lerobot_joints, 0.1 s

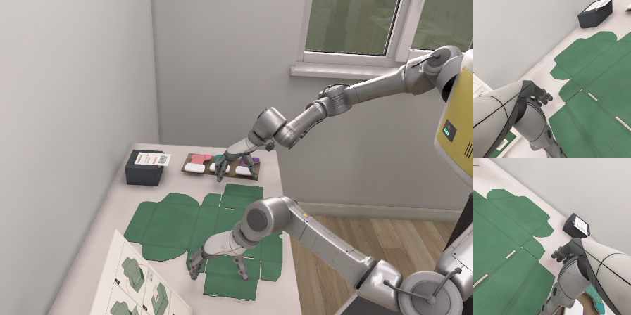R joints 41 42 -54 99 29 -71 62, 688 -204 856, -7 1 -100, 100 -2 -7, 104, tips 9 -10 133, 25 112 135, 7 113 135, -11 113 131. L joints 38 33 -39 89 30 -71 36, 724 208 856, -7 1 -100, -98 16 7, 104, tips 9 10 133, 25 -112 135, 6 -113 135, -11 -113 131. Torso joints 773. Base. Camera 721 858 1598, -2 -85 -53, -100 -1 6
{"right_j1.pos": 41.1, "right_j2.pos": 42.0, "right_j3.pos": -54.5, "right_j4.pos": 98.8, "right_j5.pos": 28.7, "right_j6.pos": -71.5, "right_j7.pos": 61.8, "right_grip.pos": 100, "right_thumb_x.pos": 8.8, "right_thumb_y.pos": -10.0, "right_thumb_z.pos": 133.1, "right_index_x.pos": 24.9, "right_index_y.pos": 112.3, "right_index_z.pos": 134.9, "right_middle_x.pos": 6.5, "right_middle_y.pos": 112.7, "right_middle_z.pos": 135.3, "right_ring_x.pos": -11.4, "right_ring_y.pos": 113.1, "right_ring_z.pos": 131.3, "left_j1.pos": 38.0, "left_j2.pos": 32.9, "left_j3.pos": -39.4, "left_j4.pos": 89.4, "left_j5.pos": 30.2, "left_j6.pos": -70.5, "left_j7.pos": 36.1, "left_grip.pos": 100, "left_thumb_x.pos": 8.8, "left_thumb_y.pos": 10.0, "left_thumb_z.pos": 133.1, "left_index_x.pos": 24.9, "left_index_y.pos": -112.4, "left_index_z.pos": 134.9, "left_middle_x.pos": 6.5, "left_middle_y.pos": -112.6, "left_middle_z.pos": 135.3, "left_ring_x.pos": -11.3, "left_ring_y.pos": -113.2, "left_ring_z.pos": 131.3, "t1.pos": 773.4, "forward.pos": 0.0, "left.pos": 0.0, "turn_left.pos": 0.0}

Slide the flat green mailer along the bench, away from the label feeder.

{"right_j1.pos": 40.0, "right_j2.pos": 40.6, "right_j3.pos": -55.2, "right_j4.pos": 96.0, "right_j5.pos": 27.0, "right_j6.pos": -69.0, "right_j7.pos": 61.5, "right_grip.pos": 100, "right_thumb_x.pos": 8.8, "right_thumb_y.pos": -9.9, "right_thumb_z.pos": 133.1, "right_index_x.pos": 24.9, "right_index_y.pos": 112.2, "right_index_z.pos": 134.9, "right_middle_x.pos": 6.5, "right_middle_y.pos": 112.7, "right_middle_z.pos": 135.4, "right_ring_x.pos": -11.4, "right_ring_y.pos": 113.0, "right_ring_z.pos": 131.4, "left_j1.pos": 37.1, "left_j2.pos": 31.7, "left_j3.pos": -40.1, "left_j4.pos": 86.5, "left_j5.pos": 29.1, "left_j6.pos": -67.6, "left_j7.pos": 35.5, "left_grip.pos": 100, "left_thumb_x.pos": 8.8, "left_thumb_y.pos": 10.0, "left_thumb_z.pos": 133.1, "left_index_x.pos": 24.9, "left_index_y.pos": -112.4, "left_index_z.pos": 134.9, "left_middle_x.pos": 6.5, "left_middle_y.pos": -112.6, "left_middle_z.pos": 135.3, "left_ring_x.pos": -11.3, "left_ring_y.pos": -113.2, "left_ring_z.pos": 131.3, "t1.pos": 773.5, "forward.pos": 0.0, "left.pos": 0.0, "turn_left.pos": 0.0}
